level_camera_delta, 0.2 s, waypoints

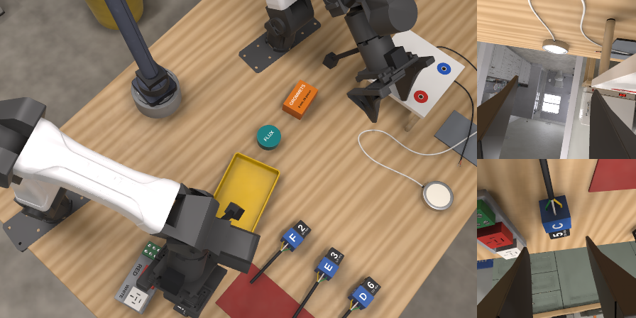R -71 851 102, -20 86 -47, 88 -6 -47, 58. L 293 818 422, 49 57 -66, 80 0 60, 75. Camera 1724, 1 93 36, 100 -1 0

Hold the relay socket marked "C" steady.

R499501499499501501500
